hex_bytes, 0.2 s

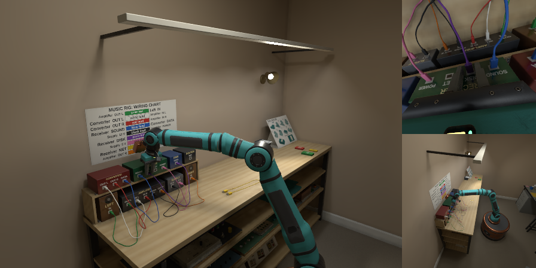R -298 539 1336, -21 96 20, -70 -1 -71, 27. Camera 733, 0 24 97, 100 1 0

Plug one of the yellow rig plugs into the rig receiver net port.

83B7E36EC7F38037C7B81
